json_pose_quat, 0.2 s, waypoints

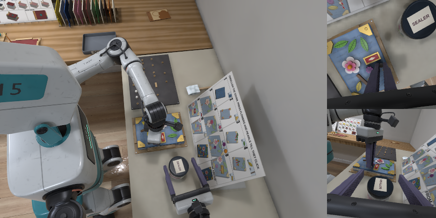R 438 -186 96, 7 95 -31, 100 -7 0, 105. L 391 -39 44, 0 -1 -100, -44 -90 1, 11. Base. Camera 284 -343 898, 20 45 -87, 94 -35 3
{"right": {"position": [0.438, -0.186, 0.096], "rotation": [0.401, -0.592, -0.550, -0.432], "gripper": 0.105}, "left": {"position": [0.391, -0.039, 0.044], "rotation": [0.003, 0.974, -0.227, 0.001], "gripper": 0.011}, "base": [0.000, 0.000, 0.000]}

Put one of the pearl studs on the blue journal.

{"right": {"rotation": [0.401, -0.592, -0.551, -0.431]}, "left": {"position": [0.391, -0.038, 0.034], "gripper": 0.008}}
